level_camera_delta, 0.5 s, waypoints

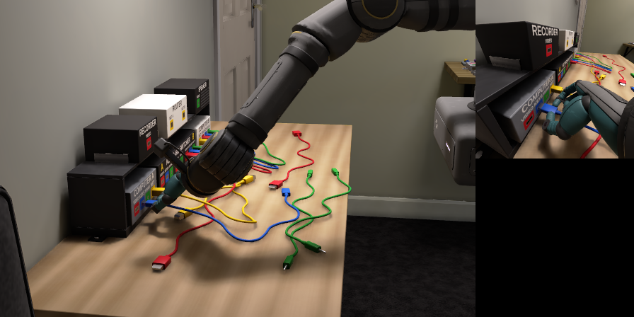R -140 376 1027, -69 71 13, 17 -2 99, 5, tips 15 26 90, 16 50 91, 5 38 53. Base. Camera 1165, 0 28 96, 100 1 0

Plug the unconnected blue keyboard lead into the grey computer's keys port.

R498500500500500500495t501513494i502489493m500500500
